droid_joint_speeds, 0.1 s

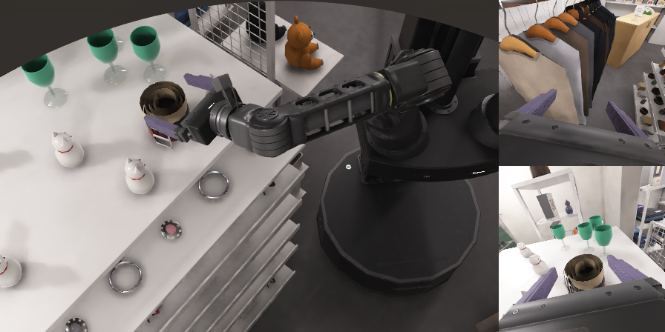R joints -44 35 -121 81 143 -68 73, 171 -688 700, -61 -69 -39, -75 66 0, 110. L joints 14 -37 0 144 31 35 100, 411 209 474, 69 -37 -62, -56 -82 -14, 110. Torso joints 509. Camera 835 -550 1634, -47 0 -88, 8 100 -4

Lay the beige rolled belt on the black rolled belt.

[-0.11, 0.13, 0.09, -0.32, 0.08, -0.47, -0.12, 0.00, 0.00, 0.00, 0.00, 0.00, 0.00, 0.00, 0.00, 0.00, 0.000]
